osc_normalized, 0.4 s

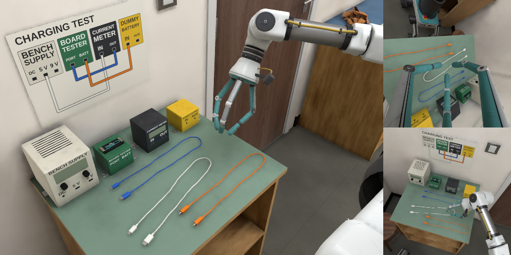R 506 -236 1004, -13 57 -81, 59 70 40, 30, tips 0 -21 200, 19 11 200, -19 11 200. Camera 13 280 1593, 60 -49 -64, -64 -77 -1

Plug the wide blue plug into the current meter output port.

[0.159, 0.287, -0.175, 0.026, 0.050, -0.125, 0.65, 0.000, 0.000, 0.000, 0.000, 0.000, 0.000, 0.000, 0.000, 0.000]
